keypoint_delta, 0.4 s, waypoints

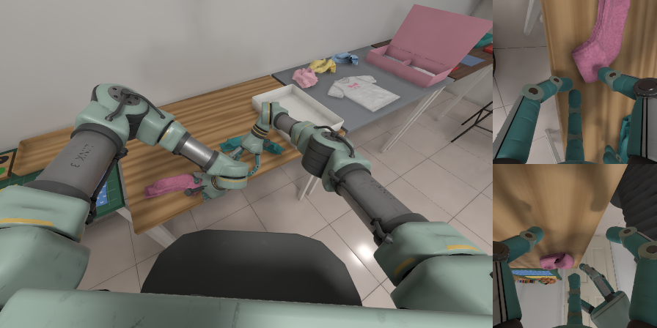R -31 587 453, -48 82 -32, 13 -29 -95, 89, tips 0 -53 147, 46 26 146, -46 26 147. L -150 592 346, -48 83 29, -71 -56 43, 27, tips 0 41 147, 10 -6 146, -10 -6 146. Base. Head 3 52. Camera 1424, 0 79 62, 100 0 0

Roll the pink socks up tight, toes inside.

R499500500500501504501499496t500500500i500501500m500501500 L446511533552546469571520458t500500500i500500500m500500500 B500500500
